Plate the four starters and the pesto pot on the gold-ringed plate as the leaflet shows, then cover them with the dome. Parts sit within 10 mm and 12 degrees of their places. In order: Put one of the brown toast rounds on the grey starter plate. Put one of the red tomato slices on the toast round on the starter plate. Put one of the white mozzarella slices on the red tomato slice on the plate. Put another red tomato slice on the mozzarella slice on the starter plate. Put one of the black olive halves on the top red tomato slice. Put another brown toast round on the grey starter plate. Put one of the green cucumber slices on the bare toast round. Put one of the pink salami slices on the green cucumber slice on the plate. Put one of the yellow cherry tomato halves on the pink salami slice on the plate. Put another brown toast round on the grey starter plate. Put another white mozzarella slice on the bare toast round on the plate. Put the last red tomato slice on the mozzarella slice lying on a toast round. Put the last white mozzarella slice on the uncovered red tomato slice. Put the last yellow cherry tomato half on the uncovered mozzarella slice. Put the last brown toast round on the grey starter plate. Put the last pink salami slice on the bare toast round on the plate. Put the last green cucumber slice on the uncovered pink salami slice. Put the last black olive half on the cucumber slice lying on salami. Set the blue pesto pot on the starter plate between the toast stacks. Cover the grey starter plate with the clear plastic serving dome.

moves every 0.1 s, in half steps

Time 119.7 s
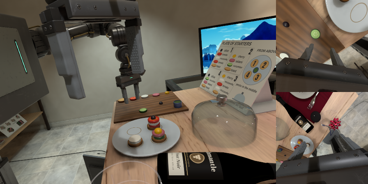C517 R490515310500600500439500420110e462432254 L483571442500600500421500438055e461476489

L495512611e426510569
L496514609e426512562
L496518609e429516553
L496520609
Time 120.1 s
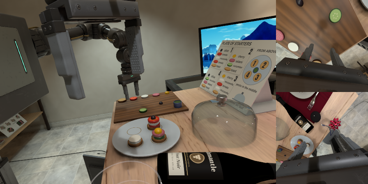C517 R490515310500600500439500420110e462432254 L483574465500600499421500438055e445479502

L497520607
L496518597
L497516582
L498512557
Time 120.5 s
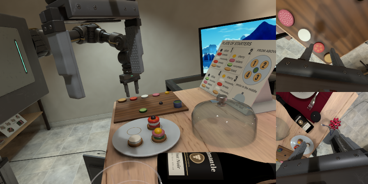C517 R489515310500600500439500420110e462432254 L482578482500600499421500438055e434483509

L500508536
L499504515
hold
L500500500
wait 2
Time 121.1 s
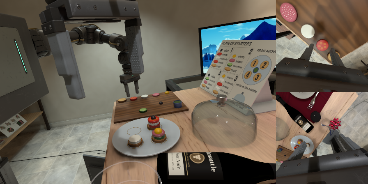C517 R490515310500600500439500420110e462432254 L482579487500600500421500438055e432484510

L499516497500500500497
L497532497
L498532499500498500497
L500520500
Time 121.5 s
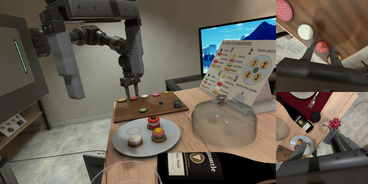C517 R490515310500600500439500420110e462432254 L481583486500600500421500438049e433486510

L500510500500500500497
hold
L501500498500500500497
hold
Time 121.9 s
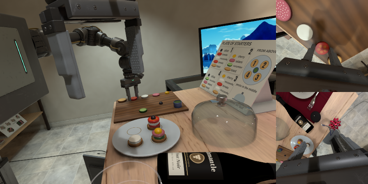C517 R490515310500600500439500420110e462432254 L481585486500600500422500438044e434487510

L500500500500500500497
hold
hold
L499498497500500500497
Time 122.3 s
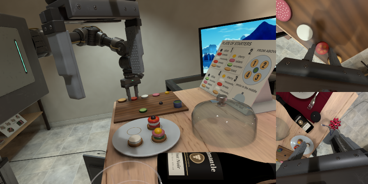C517 R490515310500600500439500420110e462432254 L482585486500600500422500438042e434487510

L500488489
L501476475
L503470452500500500497
L503468429
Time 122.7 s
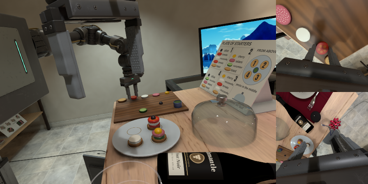C517 R490515310500600500439500420110e462432254 L482581481500600500422500438040e435485509

L503470410
L503474399
L505478395e565478458
L503482393500500500497e572476448
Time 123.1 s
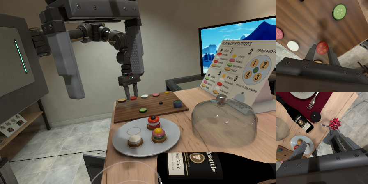C517 R490515310500600500439500420110e462432254 L483576462500600500422500438039e446482502

L503482393
L504486391
L503488393
L503488394e568486425
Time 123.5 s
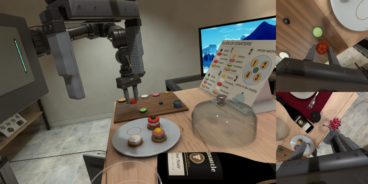C517 R490515310500600500439500420110e462432254 L483573439500600501422501438038e461479489

L503490394e567486416
L503490393e564490413
L503492393e559494409
L503496393e554496405
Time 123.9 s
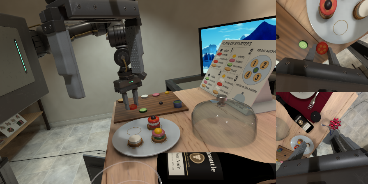C517 R490515310500600500439500420110e462432254 L484571417500600501422500438038e475476471

L505496393e549500403
L505498393e542500403
L503500393e535500398
L503504394e530506396
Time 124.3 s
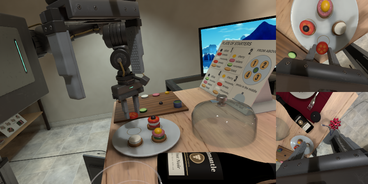C517 R490515310500600500439500420110e462432254 L485570398500600500422500438038e484476450

L503506405e522508410
L501508422e515510425
L503508446e509508448
L502506465
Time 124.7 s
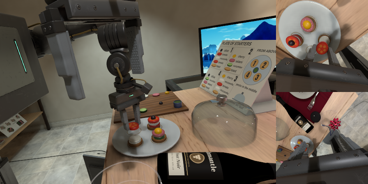C517 R490515310500600500439500420110e462432254 L485572380500600501422500438038e487478434

hold
L500500496
hold
hold
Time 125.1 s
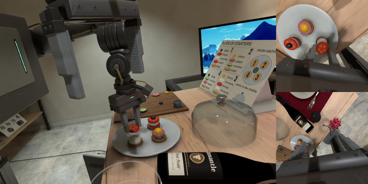C517 R490515310500600500439500420110e462432254 L486572376500600500422500438038e488478431

L498526499
L498550499
L498546499
L500524500
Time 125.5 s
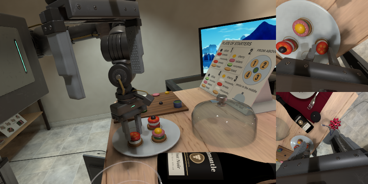C517 R490515310500600500439500420110e462432254 L486580376500600500422500438038e488484431

L500510500
L498504499498500499517
hold
hold
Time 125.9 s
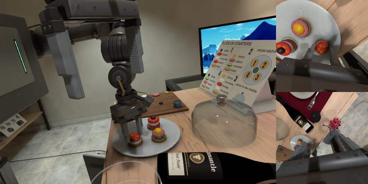C517 R489515310500600500439500420110e462432254 L485581376500600499422500438052e488485431

hold
hold
hold
L499484508
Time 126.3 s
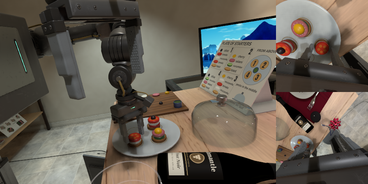C517 R490515310500600500439500420110e462432254 L485581376500600499422500438055e488485431

L502466518
L506458541
L508460565502500501506e487462564
L509466591e480464584
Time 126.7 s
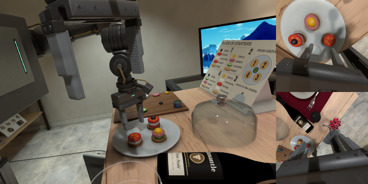C517 R490515310500600500439500420110e462432254 L486573384500600500422500438057e487479439

L513476605e472472598
L514486612
L513492609
L512496611
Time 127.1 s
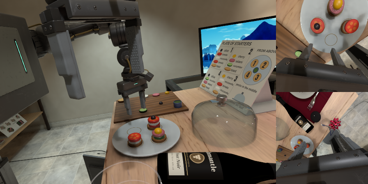C517 R490515310500600500439500420110e462432254 L490570409500600500422500438061e480476460

L512498611
L512502611500502500500e446496589
L512504611
L512506611
